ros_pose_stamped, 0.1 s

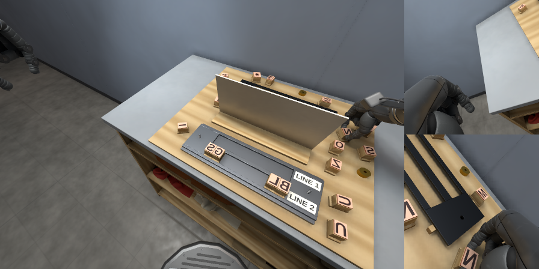R 506 -369 898, 0 0 -100, 100 -8 0, 13, tips 15 27 124, 16 67 125, 6 43 68, -10 40 60, -21 40 55. L 391 397 1106, 0 0 -100, -98 17 0, 25, tips 15 -19 124, 15 -75 125, 6 -43 74, -10 -40 66, -21 -39 59. Base. Head 7 42. Camera 147 10 1271, 63 9 -77, 12 -99 -2
right_pose: {position: {x: 0.5060, y: -0.3692, z: 0.8975}, orientation: {x: 0.736, y: 0.677, z: 0.000, w: 0.001}}
right_gripper: {position: 0.0133}
right_thumb: {thumb_x: 0.0155, thumb_y: 0.0270, thumb_z: 0.1240}
right_index: {index_x: 0.0157, index_y: 0.0671, index_z: 0.1254}
right_middle: {middle_x: 0.0064, middle_y: 0.0435, middle_z: 0.0680}
right_ring: {ring_x: -0.0096, ring_y: 0.0400, ring_z: 0.0604}
right_little: {little_x: -0.0207, little_y: 0.0400, little_z: 0.0546}
left_pose: {position: {x: 0.3910, y: 0.3974, z: 1.1063}, orientation: {x: 0.643, y: -0.766, z: -0.002, w: 0.001}}
left_gripper: {position: 0.0249}
left_thumb: {thumb_x: 0.0154, thumb_y: -0.0193, thumb_z: 0.1243}
left_index: {index_x: 0.0153, index_y: -0.0752, index_z: 0.1249}
left_middle: {middle_x: 0.0061, middle_y: -0.0432, middle_z: 0.0741}
left_ring: {ring_x: -0.0098, ring_y: -0.0403, ring_z: 0.0661}
left_little: {little_x: -0.0211, little_y: -0.0393, little_z: 0.0594}
base: {forward: 0.0000, left: 0.0000, turn_left: 0.000}
head: {pan: 0.120, tilt: 0.739}

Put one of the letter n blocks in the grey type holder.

right_pose: {position: {x: 0.5066, y: -0.3691, z: 0.9058}, orientation: {x: 0.736, y: 0.676, z: 0.000, w: 0.001}}
right_gripper: {position: 0.0000}
right_thumb: {thumb_x: 0.0164, thumb_y: 0.0375, thumb_z: 0.1211}
right_index: {index_x: 0.0167, index_y: 0.0560, index_z: 0.1222}
right_middle: {middle_x: 0.0063, middle_y: 0.0435, middle_z: 0.0654}
right_ring: {ring_x: -0.0097, ring_y: 0.0405, ring_z: 0.0577}
right_little: {little_x: -0.0209, little_y: 0.0398, little_z: 0.0535}
left_pose: {position: {x: 0.3909, y: 0.3974, z: 1.1064}, orientation: {x: 0.643, y: -0.766, z: -0.001, w: 0.002}}
left_gripper: {position: 0.0251}
left_thumb: {thumb_x: 0.0157, thumb_y: -0.0195, thumb_z: 0.1243}
left_index: {index_x: 0.0153, index_y: -0.0751, index_z: 0.1249}
left_middle: {middle_x: 0.0061, middle_y: -0.0430, middle_z: 0.0743}
left_ring: {ring_x: -0.0099, ring_y: -0.0405, ring_z: 0.0661}
left_little: {little_x: -0.0209, little_y: -0.0395, little_z: 0.0591}
base: {forward: 0.0001, left: 0.0002, turn_left: 0.000}
